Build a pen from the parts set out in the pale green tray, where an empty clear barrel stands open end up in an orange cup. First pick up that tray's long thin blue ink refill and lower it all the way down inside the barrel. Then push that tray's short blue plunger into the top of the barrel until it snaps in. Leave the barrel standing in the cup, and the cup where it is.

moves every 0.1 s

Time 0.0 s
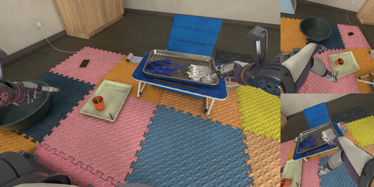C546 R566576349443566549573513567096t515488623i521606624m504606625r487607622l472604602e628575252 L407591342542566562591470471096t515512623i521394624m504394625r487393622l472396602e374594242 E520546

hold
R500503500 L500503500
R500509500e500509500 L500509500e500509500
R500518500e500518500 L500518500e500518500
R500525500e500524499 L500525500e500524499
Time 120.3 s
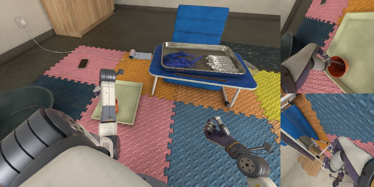C545 R580627337467467588502593536014t517526607i517568608m506543574r490540566l479539560e590624203 L447651386510598484576482437000t516456623i522455623m507444626r490457557l478459552e466633303 E542546

Li500500501
Lt499495499r500500499
Lm500505498
Ll500499499
hold
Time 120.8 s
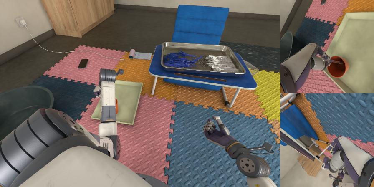C545 R580627337467467588502593536014t517526607i517568608m506543574r490540566l479539560e590624203 L447651386510598484576482437000t516456623i522454624m506444626r490457556l478459551e466633303 E542546

Lt500495498i500501500m500506498
hold
hold
hold
Lt501498500m500502499l500501501
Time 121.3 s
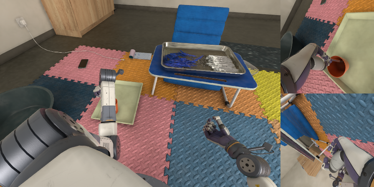C545 R580627337467467588502593536014t517526607i517568608m506543574r490540566l479539560e590624203 L447651386510598484576482437000t514455623i523454624m506447625r490457556l478458551e466633303 E542546

Lr500500501
Lm499498500
Lt503497499m499498500l501500501
Lm499498500
Lm499498500
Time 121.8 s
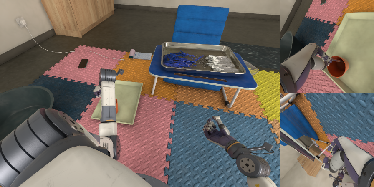C545 R580627337467467588502593536014t517526607i517568608m506543574r490540566l479539560e590624203 L447651386510598484576482437000t512455623i523454624m505444626r490457557l478459552e466633303 E542546

Lm500498500
Lm500498500
Lm500498500
Lm500498500
Lm500498500
Lm500498500
Lm500498500
Lm500498500
Lm500498500
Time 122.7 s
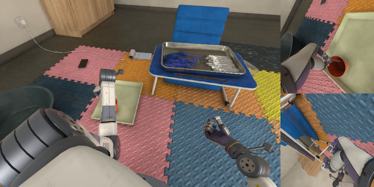C545 R580627337467467588502593536014t517526607i517568608m506543574r490540566l479539560e590624203 L447651386510598484576482437000t512455623i523454624m504438626r490457557l479459552e466633303 E542546

Lm500498500
L500498500m500498500
L498492500m500498500
L495483500m500498500
L492473499m500498500
L491466496m500498500
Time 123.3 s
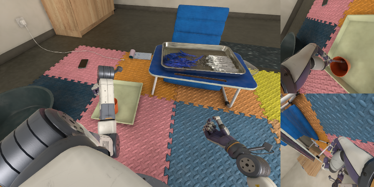C545 R580627337467467588502593536014t517526607i517568608m506543574r490540566l479539560e590624203 L445645386510598484576482437000t512455623i523454624m504435626r490457557l479459552e465632305 E542546

L492462493m500498500
L494461490m500498500e507492515
L496465490m500498500e511492515
L497472491m500498500e512493513
L498484495m500498500e507495508
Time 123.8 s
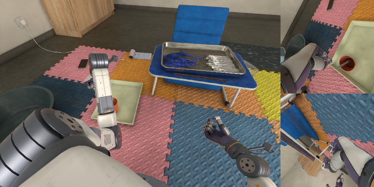C545 R580627337467467588502593536014t517526607i517568608m506543574r490540566l479539560e590624203 L442627382510598484576482437000t512454623i523454624m504432626r490457557l479459552e467628312 E542546

Le504497504
Lm500498500
L500501500
Lm500498500
L500502499501496500500t503517501i502484501m502506499r500502505l500501504
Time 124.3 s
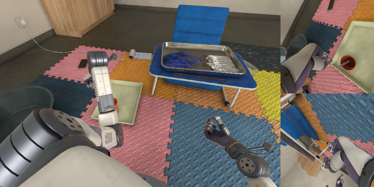C545 R580627337467467588502593536014t517526607i517568608m506543574r490540566l479539560e590624203 L442625381510598484576482437000t512454623i523454624m504429626r490457557l479459552e468628313 E542546

L501504497502490499500i501486501m502506500
L501507494503484499500i501484501l500501503
L502509493505480498500r500500502l500500502
L502511493506477498500r500500502
L502511493506476498500l500500502e528499490
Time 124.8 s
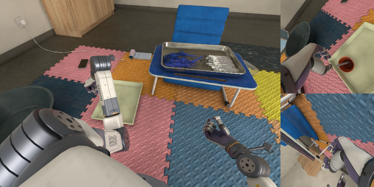C545 R580627337467467588502593536014t517526607i517568608m506543574r490540566l479539560e590624203 L443630379516599496592483464021t515471624i524436626m506435626r490459564l478460557e475629309 E542546

L502511492505477499500r500500502e532496492
L503510492505477499500
L503511492505477499500r500500502
L502511492505477498500r500501501l501501501
L503511493505477498500e503503491
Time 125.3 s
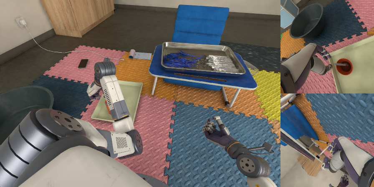C545 R580627337467467588502593536014t517526607i517568608m506543574r490540566l479539560e590624203 L445634376518598511598482498021t515471624i524436626m506435626r490459566l478460559e487627305 E542546

L503511493505477498500e491507490
L502512493505478499500e487508490
L502512495505480498500e491506492
L501511497504483498500e496503495
L501510499503486499500e497502497
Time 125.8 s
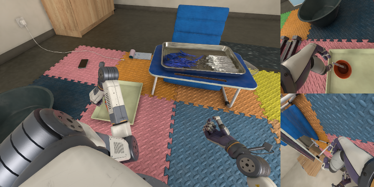C545 R580627337467467588502593536014t517526607i517568608m506543574r490540566l479539560e590624203 L445641374514596526591478534021t515471624i524436626m506435626r490460566l479461559e484630300 E542546

L500507500502491499500e497501498
L500503500e497501499
L500500500500499500500
L500500500
hold
L500501500
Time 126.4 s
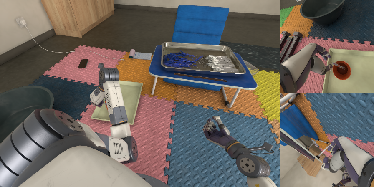C545 R580627337467467588502593536014t517526607i517568608m506543574r490540566l479539560e590624203 L445642374512595528589477539021t515471624i524436626m506435626r490460566l479461559e483631300 E542546

L501504501
L502507503
L502510504
L503512505501499500500
L503513505e497502497
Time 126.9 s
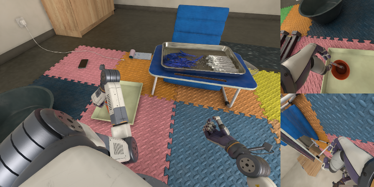C545 R580627337467467588502593536014t517526607i517568608m506543574r490540566l479539560e590624203 L446646375512595528589477539021t515471624i524436626m506435626r490460566l479461559e483631299 E542546

L503513505e493503497
L502511505500500501500
L502510505
L502508503
L501506502
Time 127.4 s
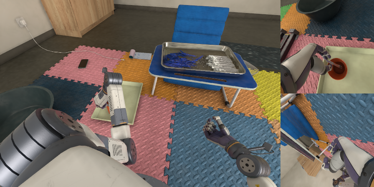C545 R580627337467467588502593536014t517526607i517568608m506543574r490540566l479539560e590624203 L447651377511595528589478539021t515471624i524436626m506435626r490460566l479461559e482632298 E542546

L501503501
hold
hold
hold
Lt500497501i500507500m500506500
hold
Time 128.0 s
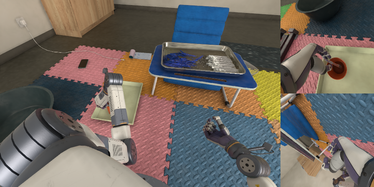C545 R580627337467467588502593536014t517526607i517568608m506543574r490540566l479539560e590624203 L448652378511595529589478539019t515471624i524437626m506436626r490460566l479461559e482632298 E542546

Lt500496500i499508499m500506499
Lt500494499i499508499m500506499
Lt500495500m500505500
Lt500496500i500505500m500505500
Lt500496500m500505500
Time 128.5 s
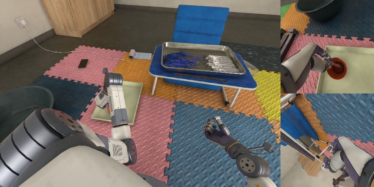C545 R580627337467467588502593536014t517526607i517568608m506543574r490540566l479539560e590624203 L448652378511595529589478539002t515464625i524448626m506446626r490460566l479461559e482632298 E542546

Lt500498499i500501499m500501499
Lt500496499i499502499m500501499r500500498l500500499
Lr500500497l500500498
Lt500495499i499503499m500503499l500500497
Lr500500498
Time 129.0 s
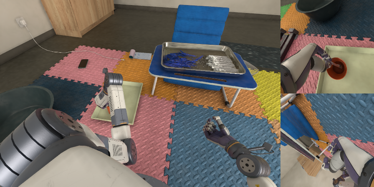C545 R580627337467467588502593536014t517526607i517568608m506543574r490540566l479539560e590624203 L448652378511595529589478539000t515463624i523449625m507446625r490460563l479461557e482632298 E542546

Lr500499498l500499498
hold
hold
L499498501498500500500
L499497502496499499500
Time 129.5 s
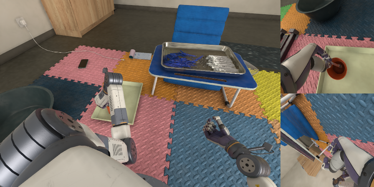C545 R580627337467467588502593536014t517526607i517568608m506543574r490540566l479539560e590624203 L448652378511595528589478540000t515463624i523449625m507447625r491459561l478460555e482631299 E542546

L499497505494499499500
L499497506493498498500e504491520
L498498507491498498500e507489522
L499498507491498498500e507488522
L499498507491498499500e504488521
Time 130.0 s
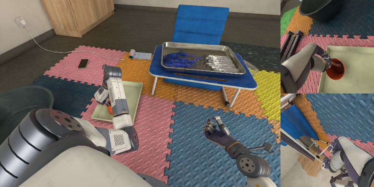C545 R580627337467467588502593536014t517526607i517568608m506543574r490540566l479539560e590624203 L447651380514598514587481545000t515463624i523449625m507447625r491459561l478460555e483627308 E542546

L499498507491498499500e504488520
L498498507491498499500e505486521
L498499507491499498500e508485521
L498499507492499498500e507484521
L498500508492499498500e505484521
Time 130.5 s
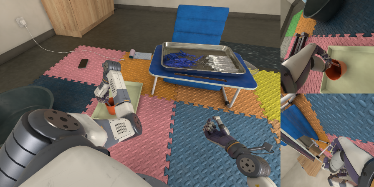C545 R580627337467467588502593536014t517526607i517568608m506543574r490540566l479539560e590624203 L446650383516599499585486550000t515463624i523449625m507447625r491459561l478460555e486620319 E542546

L497501508491500498500e501484520
L497502508491501497500e498484520
L496502507492501497500e496486518
L497502506494501498500e496488515
L497503505495500498500e496491512
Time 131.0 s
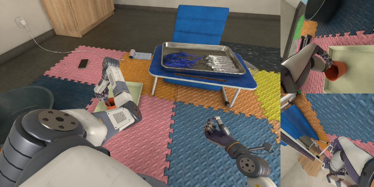C545 R580627337467467588502593536014t517526607i517568608m506543574r490540566l479539560e590624203 L445651386520597486585490551000t515463624i523450625m507447625r491459561l479460555e486612329 E542546

L498502504496500498500e496492510
L499502502
L501501501499501500500
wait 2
L500501500t501496499i500501500m500502499r500500499
Lt500499500m500501500
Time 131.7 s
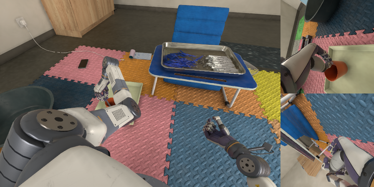C546 R582626335467467589502593536014t517526607i517568608m506543574r490540566l479539560e592623201 L447650386521596482586490551000t515463624i523449625m507447625r491459561l479460555e486609330 E542546

Lt500501500i500499500m500499500r500500501
Lt500503500i500496500m500497500r500500501
Lt500505500i500493501m500494500
Lt500510500i501487500m500488500r500500502l500500502
Lt500505500i500489500m500491500l500501503
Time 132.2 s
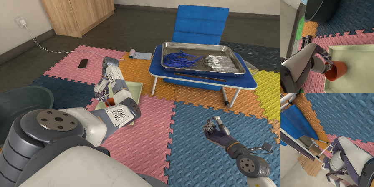C546 R582626335467467589502593536014t517526607i517568608m506543574r490540566l479539560e592623201 L447651386521596482586490551018t515471625i524439626m507437625r491459563l478460556e487609330 E542546

Li500493499
Lm500499500r499500502
Ll500500501
Lr500500502l501500501
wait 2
L498494501
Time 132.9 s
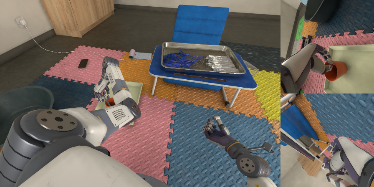C546 R582626335467467589502593536014t517526607i517568608m506543574r490540566l479539560e592623201 L447651386521596482586490551022t515471625i524435625m507435625r490459566l479461559e487609330 E542546

L496487501e504493505
L493479502e507488509
L493475502e508485510
L493471502e508483511
L494468502e509481512
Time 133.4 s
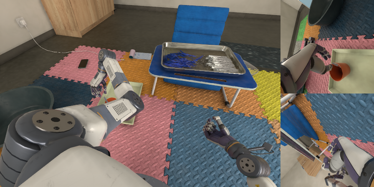C546 R582626335467467589502593536014t517526607i517568608m506543574r490540566l479539560e592623201 L444640387522596482586490551022t515471625i524435625m507435625r490459566l479461559e490604334 E542546

L496467501e509481511
L498468501e509481510
L499472500e508482509
L499478500e506485507
L499487500e504491504
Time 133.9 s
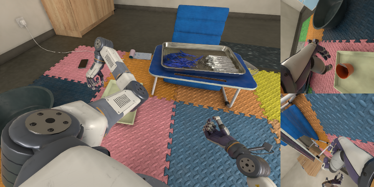C546 R582626335467467589502593536014t517526607i517568608m506543574r490540566l479539560e592623201 L442625387522596482586490551022t515471625i524435625m507435625r490459566l479461559e494595338 E542546

hold
hold
hold
hold
hold
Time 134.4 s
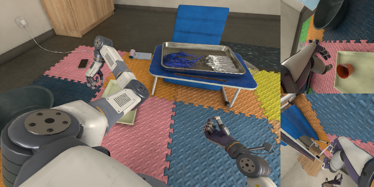C545 R580627337467467588502593536014t517526607i517568608m506543574r490540566l479539560e590624203 L440625389521596482586490551022t515471625i524435625m507435625r490459566l479461559e492594340 E542546

hold
hold
hold
hold
hold
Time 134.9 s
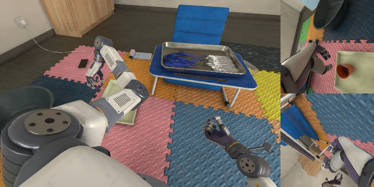C545 R580627337467467588502593536014t517526607i517568608m506543574r490540566l479539560e590624203 L440625389521596482586490551022t515471625i524435625m507435625r490459566l479461559e492594340 E542546

done
